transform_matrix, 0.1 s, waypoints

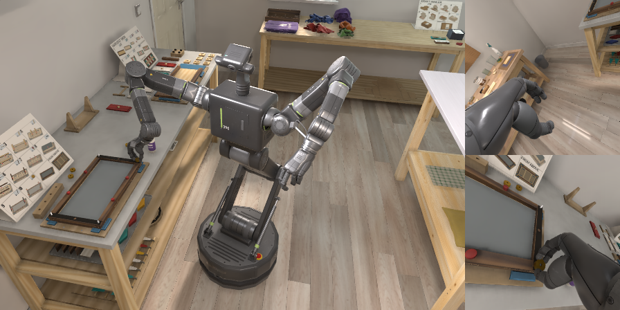R 349 -382 61, 1 0 -100, 2 -100 0, 17, tips 14 31 124, 24 62 125, 5 63 124, -10 43 56, -22 42 51. L 332 394 271, 0 0 -100, -95 30 0, 46, tips 15 -16 124, 24 -77 125, 6 -77 125, -10 -40 66, -22 -39 60. Base. Camera 1235 688 1119, -68 -40 -62, -52 85 1
right matrix: 1.000 0.019 0.007 0.349 0.019 -1.000 0.002 -0.382 0.007 -0.002 -1.000 0.061; gripper: 0.017; thumb: 0.014 0.031 0.124; index: 0.024 0.062 0.125; middle: 0.005 0.063 0.124; ring: -0.010 0.043 0.056; little: -0.022 0.042 0.051
left matrix: -0.299 -0.954 -0.001 0.332 -0.954 0.299 -0.005 0.394 0.005 0.000 -1.000 0.271; gripper: 0.046; thumb: 0.015 -0.016 0.124; index: 0.024 -0.077 0.125; middle: 0.006 -0.077 0.125; ring: -0.010 -0.040 0.066; little: -0.022 -0.039 0.060
base: 0.000 0.000 0.000

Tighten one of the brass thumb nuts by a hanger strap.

right matrix: 0.999 0.041 0.008 0.348 0.041 -0.999 0.002 -0.383 0.008 -0.002 -1.000 0.061; thumb: 0.014 0.030 0.123; index: 0.024 0.063 0.125; middle: 0.005 0.064 0.124; ring: -0.010 0.042 0.056; little: -0.021 0.042 0.051
left matrix: -0.303 -0.953 -0.005 0.332 -0.953 0.303 -0.007 0.395 0.008 0.003 -1.000 0.271; gripper: 0.045; index: 0.024 -0.076 0.125; middle: 0.006 -0.078 0.125; little: -0.021 -0.039 0.059
